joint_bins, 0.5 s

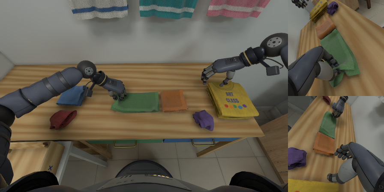R joints 79 72 -79 96 118 -69 -58, 494 -323 942, 0 0 -100, 24 97 0, 60, tips 15 9 124, 21 84 125, 4 84 125, -13 85 122, -28 87 110. L joints 57 47 -68 101 91 -64 -44, 480 137 826, 0 4 -100, -4 100 4, 1, tips 14 -37 124, 17 -53 125, 4 -53 125, -13 -47 121, -28 -49 109. Torso joints 653. Base. Head 0 54. Camera 123 0 1354, 58 0 -81, 0 -100 0

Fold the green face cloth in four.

128 128 128 128 128 128 128 159 128 128 128 128 128 128 128 128 128 128 128 128 128 128 128 128 127 128 127 128 127 128 0 128 128 128 128 128 128 128 128 128 128 128 128 128 128 128 128 128 128 128 128 128
